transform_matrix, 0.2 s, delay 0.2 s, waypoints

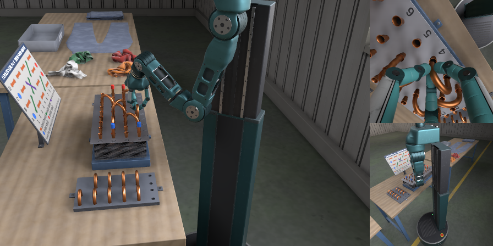R 17 -388 185, -6 -7 -100, 60 80 -9, 7, tips 0 -10 151, 11 7 152, -10 6 152. Base. Camera 1291 360 869, -82 -34 -46, -40 92 3
matrix: -0.801 0.596 -0.055 0.017 0.598 0.798 -0.072 -0.388 0.001 -0.091 -0.996 0.185; gripper: 0.007; thumb: 0.000 -0.010 0.151; index: 0.011 0.007 0.152; middle: -0.010 0.006 0.152
base: 0.000 0.000 0.000

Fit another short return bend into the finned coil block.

matrix: -0.801 0.597 -0.031 0.018 0.598 0.801 -0.016 -0.389 0.016 -0.031 -0.999 0.181; gripper: 0.000; thumb: 0.000 -0.002 0.146; index: -0.005 0.000 0.144; middle: 0.005 -0.001 0.144
base: 0.000 0.000 -0.001
